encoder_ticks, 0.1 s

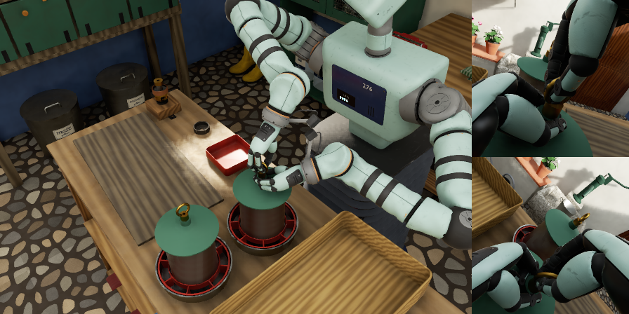R joints 134 36 -101 99 109 -77 113, 502 44 240, 0 0 -100, 100 4 0, 0, tips 12 32 103, 17 42 104, 4 46 106. L joints 62 56 -53 130 34 -65 159, 505 26 199, 28 -88 -38, -95 -30 0, 0, tips 15 -32 102, 15 -44 102, 6 -39 52. Torso joints 219. Base. Camera 976 597 936, -43 -60 -67, -78 62 -5
3575,2456,897,3171,3286,1172,3328,0,12,32,103,17,42,104,4,46,106,2749,2688,1444,3532,2432,1312,3852,0,15,-32,102,15,-44,102,6,-39,52,219,0,0,2048

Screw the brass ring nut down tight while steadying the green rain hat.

3576,2456,897,3171,3287,1172,3329,0,15,45,98,17,35,101,4,38,102,2746,2687,1444,3531,2430,1315,3852,0,17,-59,87,19,-21,89,6,-38,53,219,0,0,2048
